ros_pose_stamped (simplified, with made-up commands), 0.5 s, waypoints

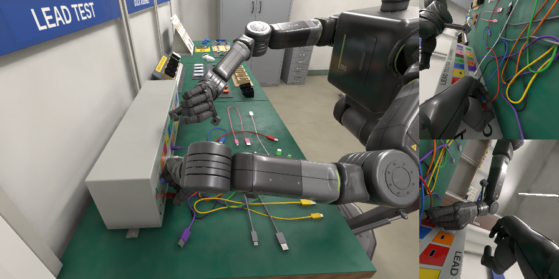R 637 261 195, 80 60 -7, -57 78 24, 9, tips 17 30 106, 18 64 108, 7 44 75, -10 40 66, -21 39 60. L 644 332 28, 47 0 -88, 1 100 0, 0, tips 17 -40 107, 19 -52 108, 7 -44 68, -10 -41 60, -22 -40 55. Base. Camera 571 688 431, -2 -83 -56, -100 4 -2
right_pose: {position: {x: 0.6367, y: 0.2605, z: 0.1948}, orientation: {x: -0.145, y: 0.716, z: 0.295, w: 0.616}}
right_gripper: {position: 0.0092}
right_thumb: {thumb_x: 0.0173, thumb_y: 0.0298, thumb_z: 0.1062}
right_index: {index_x: 0.0177, index_y: 0.0644, index_z: 0.1080}
right_middle: {middle_x: 0.0066, middle_y: 0.0436, middle_z: 0.0746}
right_ring: {ring_x: -0.0098, ring_y: 0.0403, ring_z: 0.0660}
right_little: {little_x: -0.0214, little_y: 0.0391, little_z: 0.0597}
left_pose: {position: {x: 0.6445, y: 0.3323, z: 0.0276}, orientation: {x: 0.003, y: 0.970, z: -0.001, w: 0.242}}
left_gripper: {position: 0.0000}
left_thumb: {thumb_x: 0.0173, thumb_y: -0.0399, thumb_z: 0.1074}
left_index: {index_x: 0.0191, index_y: -0.0523, index_z: 0.1084}
left_middle: {middle_x: 0.0067, middle_y: -0.0437, middle_z: 0.0677}
left_ring: {ring_x: -0.0096, ring_y: -0.0411, ring_z: 0.0599}
left_little: {little_x: -0.0216, little_y: -0.0404, little_z: 0.0548}
base: {forward: 0.0000, left: 0.0000, turn_left: 0.000}

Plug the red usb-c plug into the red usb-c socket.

right_pose: {position: {x: 0.6369, y: 0.2606, z: 0.1946}, orientation: {x: -0.146, y: 0.716, z: 0.295, w: 0.616}}
right_gripper: {position: 0.0094}
right_thumb: {thumb_x: 0.0173, thumb_y: 0.0297, thumb_z: 0.1062}
right_middle: {middle_x: 0.0066, middle_y: 0.0437, middle_z: 0.0747}
right_ring: {ring_x: -0.0100, ring_y: 0.0407, ring_z: 0.0651}
right_little: {little_x: -0.0212, little_y: 0.0391, little_z: 0.0600}
left_pose: {position: {x: 0.6479, y: 0.3316, z: 0.0307}, orientation: {x: 0.002, y: 0.967, z: -0.002, w: 0.256}}
left_thumb: {thumb_x: 0.0182, thumb_y: -0.0457, thumb_z: 0.1042}
left_index: {index_x: 0.0201, index_y: -0.0463, index_z: 0.1054}
left_middle: {middle_x: 0.0067, middle_y: -0.0447, middle_z: 0.0658}
left_ring: {ring_x: -0.0106, ring_y: -0.0423, ring_z: 0.0578}
left_little: {little_x: -0.0216, little_y: -0.0404, little_z: 0.0528}
base: {forward: 0.0002, left: 0.0000, turn_left: 0.000}
